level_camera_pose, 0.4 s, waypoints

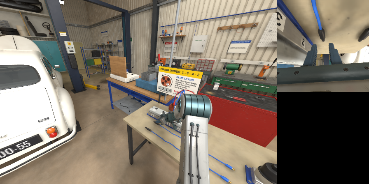R 181 604 651, -46 71 54, -72 6 -69, 27. Base. Camera 655, 0 43 90, 100 0 0
R545651413454571554428506431027 B500500500

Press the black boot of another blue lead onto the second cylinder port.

R546659413455571554428507431022
